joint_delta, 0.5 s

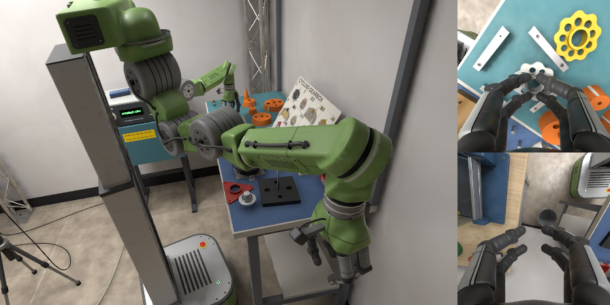R joints 71 32 66 13 122 145 -39, 261 -716 279, 0 0 -100, 0 100 0, 25, tips 18 -20 146, 18 21 146, -18 21 146, -18 -20 147. L joints 25 4 53 38 140 118 -35, 515 399 49, -1 0 -100, 87 50 -1, 6, tips 19 11 145, 18 -12 146, -18 -10 145, -18 13 146. Torso joints 771. Base. Camera 9 -951 759, 27 79 -56, 92 -38 -11

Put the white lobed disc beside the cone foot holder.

Rt500500500i500500500m500500500r500500500 L499497498504503495504494t499496498i500508497m500507497r500491496 B500500500
